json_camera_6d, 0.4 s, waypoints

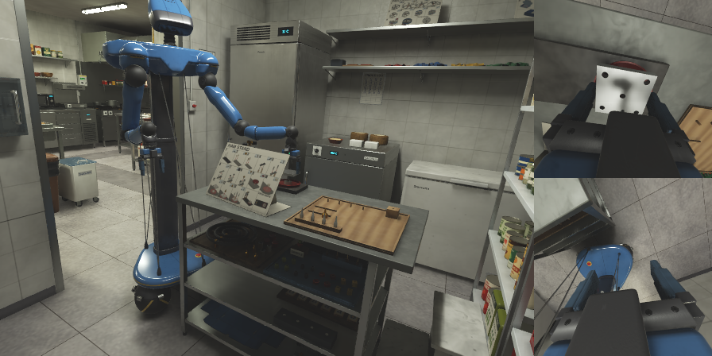R -599 -32 1597, 5 99 15, -71 14 -69, 94. L 135 -43 1787, -3 96 27, 85 16 -50, 92. Base. Camera 1383, 5 -96 -26
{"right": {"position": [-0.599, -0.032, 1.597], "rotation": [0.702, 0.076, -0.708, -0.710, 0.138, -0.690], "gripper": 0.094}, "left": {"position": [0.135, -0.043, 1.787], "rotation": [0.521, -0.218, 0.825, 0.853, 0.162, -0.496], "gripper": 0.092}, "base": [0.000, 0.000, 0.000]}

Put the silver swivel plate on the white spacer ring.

{"right": {"position": [-0.599, -0.032, 1.597], "rotation": [0.702, 0.075, -0.708, -0.710, 0.139, -0.690], "gripper": 0.094}, "left": {"position": [0.124, -0.031, 1.766], "rotation": [0.522, -0.238, 0.819, 0.853, 0.146, -0.501], "gripper": 0.082}, "base": [0.000, 0.000, 0.000]}
